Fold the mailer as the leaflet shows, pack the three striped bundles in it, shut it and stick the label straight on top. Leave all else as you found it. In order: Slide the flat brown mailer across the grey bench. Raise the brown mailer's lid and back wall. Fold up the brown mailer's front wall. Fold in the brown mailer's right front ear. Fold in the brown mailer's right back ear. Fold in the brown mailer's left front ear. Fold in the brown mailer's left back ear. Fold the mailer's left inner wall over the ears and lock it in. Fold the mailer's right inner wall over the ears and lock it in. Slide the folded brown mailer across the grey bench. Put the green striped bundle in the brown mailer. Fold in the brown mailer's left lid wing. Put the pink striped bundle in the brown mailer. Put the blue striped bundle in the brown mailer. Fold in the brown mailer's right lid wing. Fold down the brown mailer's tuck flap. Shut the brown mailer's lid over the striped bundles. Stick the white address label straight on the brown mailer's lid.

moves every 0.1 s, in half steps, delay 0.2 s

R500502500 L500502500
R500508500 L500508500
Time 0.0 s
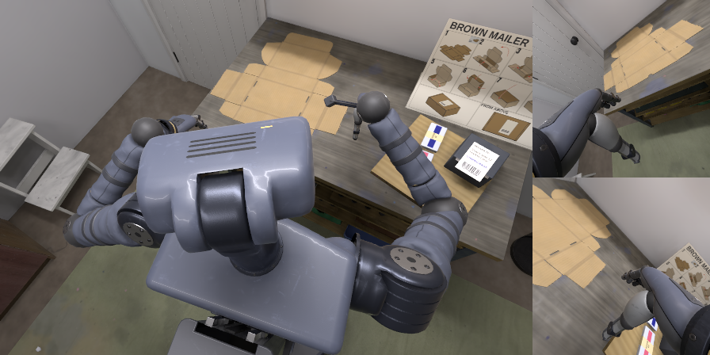C564 R550689387500600500530500595096t515488623i521606624m504606625r487607622l472604602e587678306 L423687375500600500470500405096t515512623i521394624m504394625r487393622l472396602e362671303

R500522500e500518500 L500522500e500518500
R500538500e500536500 L500538500e499536502
R500546500e500544500 L500544500e499544502
R500540500e500540500 L500540500e499540502
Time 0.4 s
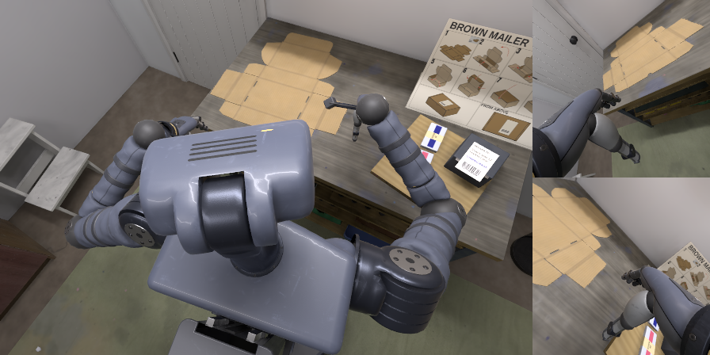C564 R550692387500600500530500595096t515488623i521606624m504606625r487607622l472604602e587679306 L423690375500600500470500405096t515512623i521394624m504394625r487393622l472396602e362673302

R500530500e500532503 L500532500e499532504
R500514500
R500504500
hold
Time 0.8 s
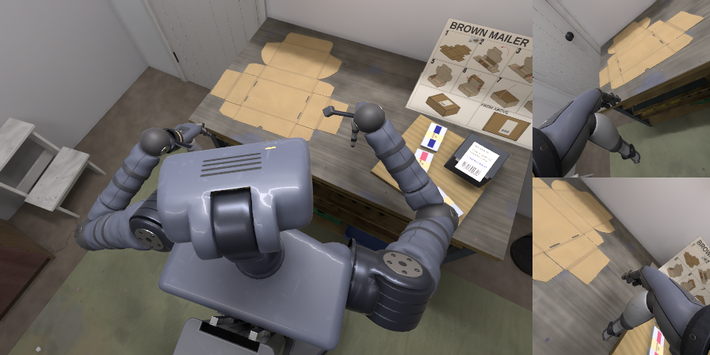C564 R550699387500600500530500595096t515488623i521606624m504606625r487607622l472604602e587688306 L423697375500600500470500405096t515512623i521394624m504394625r487393622l472396602e362682302

hold
hold
B500500502
B500500507
B500500515
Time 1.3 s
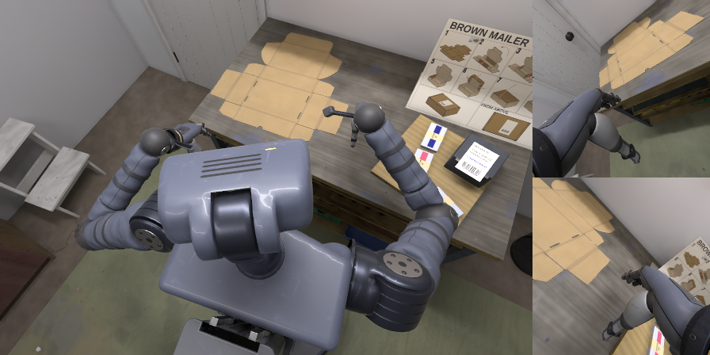C564 R550699387500600500530500595096t515488623i521606624m504606625r487607622l472604602e587688307 L423697375500600500470500405096t515512623i521394624m504394625r487393622l472396602e362682303

B500500524
L498502499 B500500532
R497502500 B500500539
L498504499 B500500545
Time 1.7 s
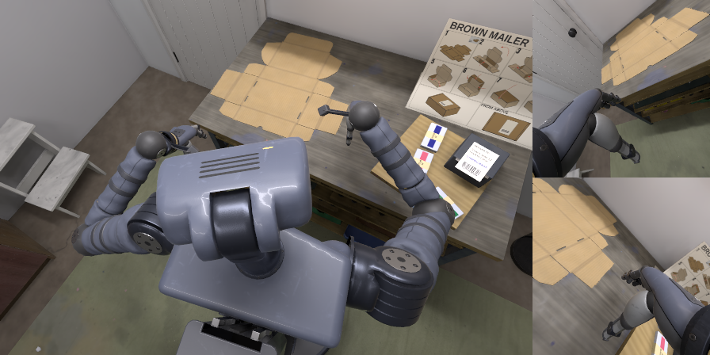C564 R545699390500600500526500596096t515488623i521606624m504606625r487607622l472604602e585688311 L419697373500600500474500403096t515512623i521394624m504394625r487393622l472396602e360682298

B500500551
L498502499 B500500558
B500500563
R498502499 B500500568
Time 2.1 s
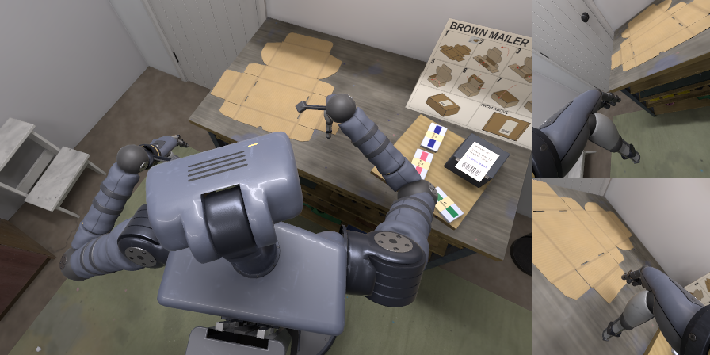C564 R527699398500600500513500599096t515488623i521606624m504606625r487607622l472604602e577688325 L404697364500600500487500401096t515512623i521394624m504394625r487393622l472396602e357682281

B500500572
R498502499 B500500576
B500500579
L498502499 B500500581
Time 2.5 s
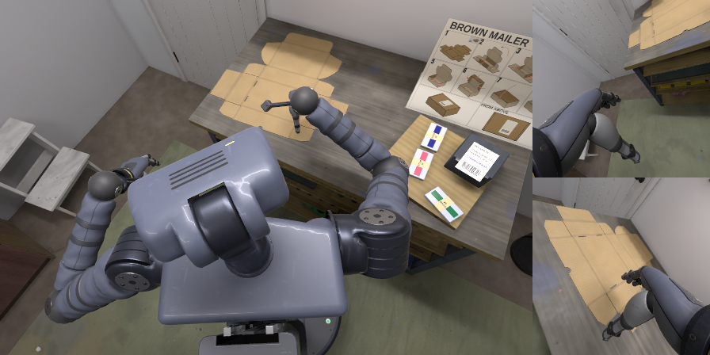C564 R502699404500600500496500600096t515488623i521606624m504606625r487607622l472604602e563688343 L388697349500600500505500400096t515512623i521394624m504394625r487393622l472396602e355682255

B500500582
B500500583
B500500583
B500500581
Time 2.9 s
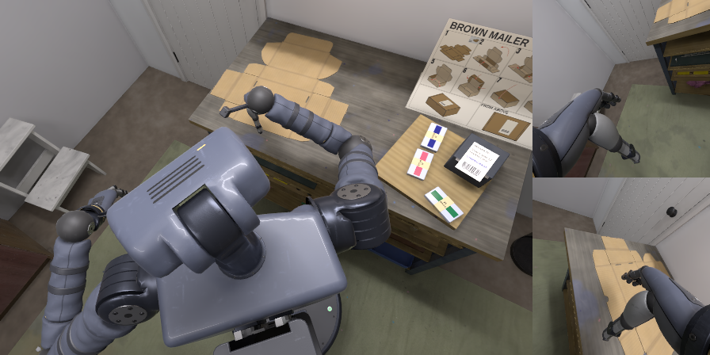C564 R463700405500600500469500595096t515488623i521606624m504606625r487607622l472604602e540688361 L368697321500600500532500405096t515512623i521394624m504394625r487393622l472396602e361682225

B500500579
B500500577
B500500574
B500500570
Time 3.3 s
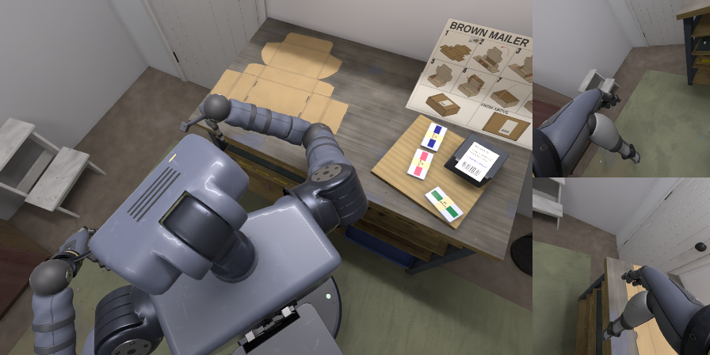C564 R429700396500600500446500584096t515488623i521606624m504606625r487607622l472604602e514688373 L357697291500600500554500416096t515512623i521394624m504394625r487393622l472396602e374682197

L502502501 B500500565
B500500560
B500500554
R502502501 B500500548
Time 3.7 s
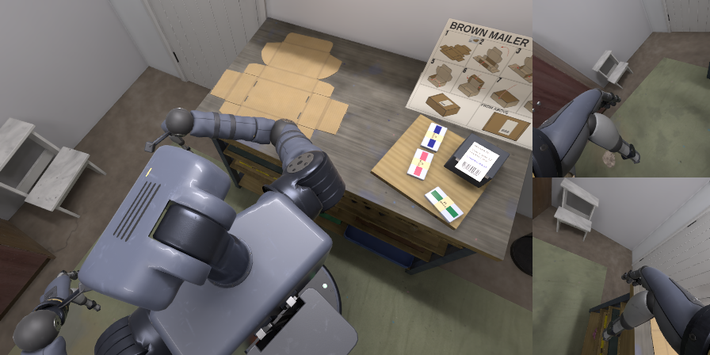C564 R401699382500600500429500571096t515488623i521606624m504606625r487607622l472604602e490688378 L354697264500600500571500429096t515512623i521394624m504394625r487393622l472396602e391682176

B500500540
B500500533
L500502503 B500500526
R500502503 B500500519
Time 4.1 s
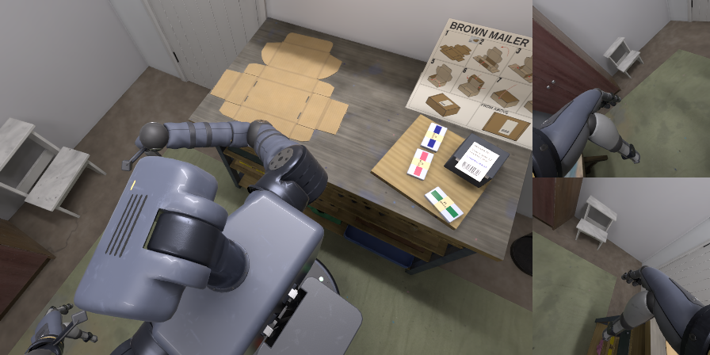C564 R384699369500600500420500559096t515488623i521606624m504606625r487607622l472604602e472688378 L355697245500600500581500441096t515512623i521394624m504394625r487393622l472396602e404682164

B500500510
R503502502 B502500503
B512500500
L500502503 B526500500
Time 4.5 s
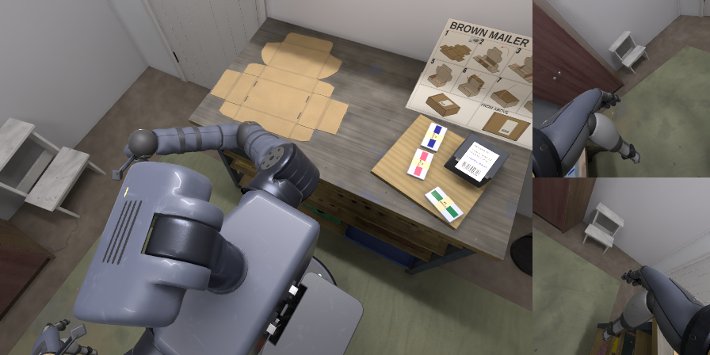C564 R378699364500600500416500555096t515488623i521606624m504606625r487607622l472604602e466688378 L356697238500600500584500446096t515512623i521394624m504394625r487393622l472396602e410682160

B540500500
L491506506 B550500500
B556500500
B557500500
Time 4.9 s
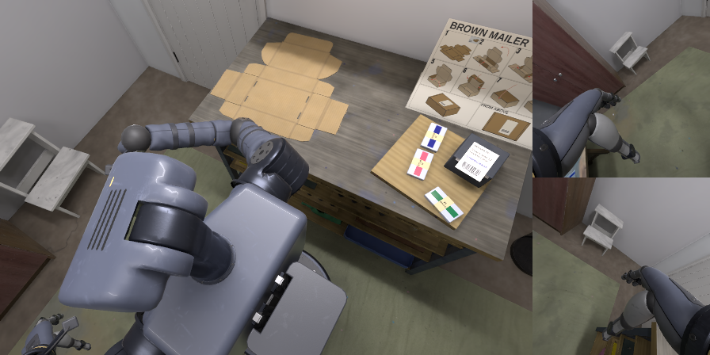C564 R370699369499600500416499554096t515488623i521606624m504606625r487607622l472604602e457688383 L348697243500600500584500446096t515512623i521394624m504394625r487393622l472396602e402682165

B553500500
B544500500
B532500500
B518500500
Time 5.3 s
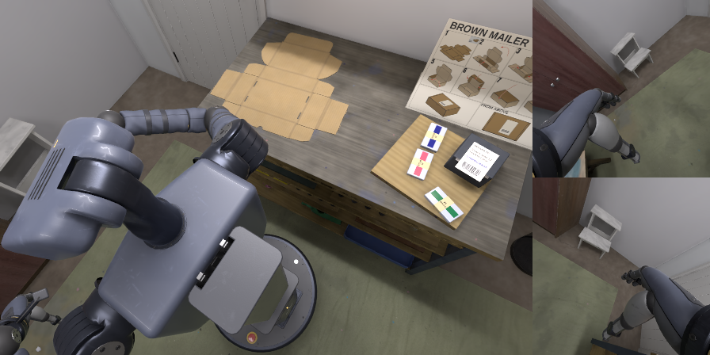C564 R349700383500600500416500554096t515488623i521606624m504606625r487607622l472604602e437688397 L327697257500600500584500446096t515512623i521394624m504394625r487393622l472396602e381682178

B505500498
B499500494
B499500487
B500500479
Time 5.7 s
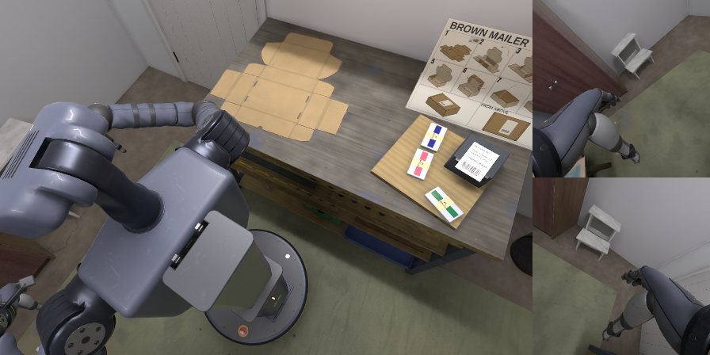C564 R341700388500600500416500554096t515488623i521606624m504606625r487607622l472604602e429688402 L319698262500600500584500446096t515512623i521394624m504394625r487393622l472396602e373682183

B500500472
B500500465
L502500501 B500500459
R504500501 B500500454
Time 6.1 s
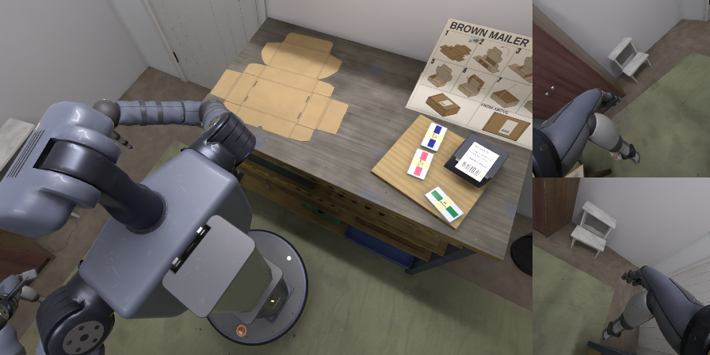C564 R347699392500600500419500558096t515488623i521606624m504606625r487607622l472604602e436688402 L319697268500600500581500442096t515512623i521394624m504394625r487393622l472396602e368682187

B500500448
B500500442
B500500437
R502502501 L502502501 B500500434
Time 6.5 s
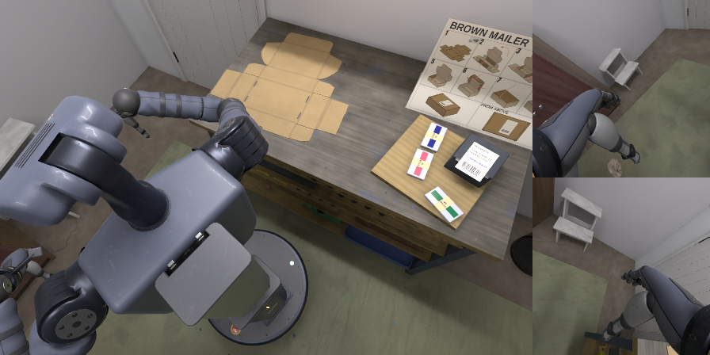C564 R364699405500600500428500570096t515488623i521606624m504606625r487607622l472604602e453688402 L317697287500600500572500430096t515512623i521394624m504394625r487393622l472396602e354682199

B500500430
B500500426
B500500422
B500500420
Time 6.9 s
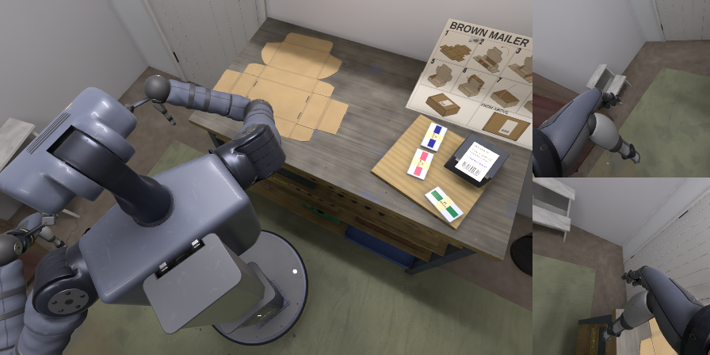C564 R389699419500600500444500583096t515488623i521606624m504606625r487607622l472604602e476688398 L320697312500600500556500417096t515512623i521394624m504394625r487393622l472396602e338682218

B500500418
B500500417
B500500416
B500500416
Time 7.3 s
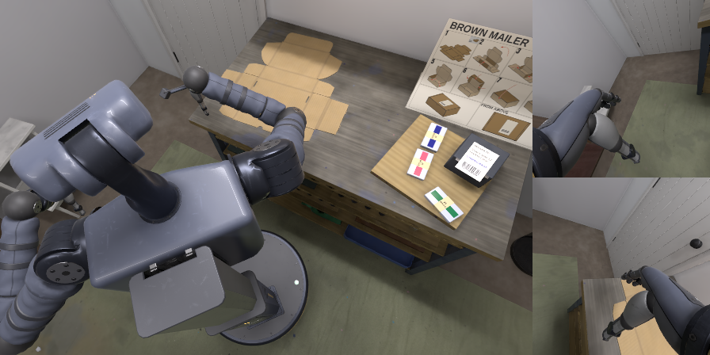C564 R423699428500600500465500594096t515488623i521606624m504606625r487607622l472604602e502688387 L330697341500600500535500406096t515512623i521394624m504394625r487393622l472396602e325682246

B500500417
B500500418
B500500420
B500500422
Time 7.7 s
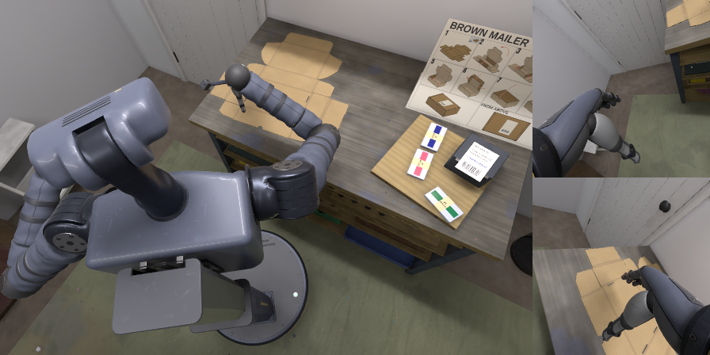C564 R460699428500600500490500600096t515488623i521606624m504606625r487607622l472604602e525688368 L347697368500600500510500400096t515512623i521394624m504394625r487393622l472396602e319682277

B500500425
B500500428
B500500432
B500500437
